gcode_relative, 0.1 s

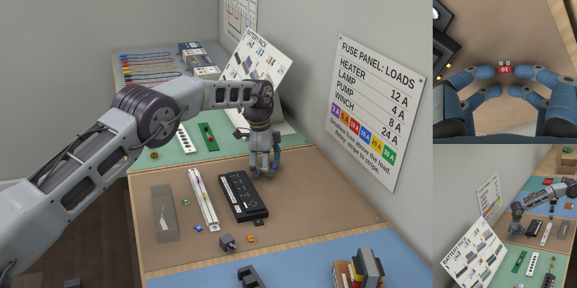R 980 -402 0, -2 -20 -98, 98 -20 2, 27, tips 18 -21 128, 18 22 129, -18 12 130, -18 -12 130. Base. Camera 13 -491 681, 83 21 -52, 24 -97 -1

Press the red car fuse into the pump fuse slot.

G91 G1 X-0.1 Y-1.4 Z6.0 A-0.9 B0.2 C0.1 S34.6
